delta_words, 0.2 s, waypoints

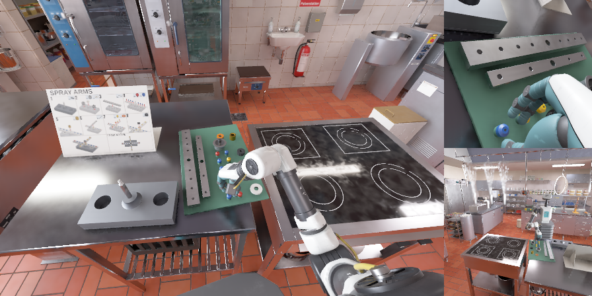R 27 558 365, 7 100 -5, -74 9 67, 25, tips 15 26 125, 24 67 126, 6 67 125, -10 41 65, -21 39 59. Base. Head -17 44. Camera 622, 0 69 72, 100 0 0

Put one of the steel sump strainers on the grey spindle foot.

R right 0 tipaway 0 close 1t500500500i500500499m499500500r500499501l500500501 B500500500 E500500
